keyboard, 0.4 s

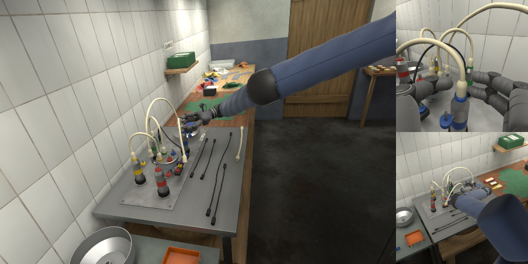R -153 512 1056, -93 13 -35, -35 -1 94, 30, tips 0 -27 159, 15 26 160, -15 25 160. Base. Camera 701, -5 47 88, 99 12 0

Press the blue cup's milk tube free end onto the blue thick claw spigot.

> d17 r12 w6 x1
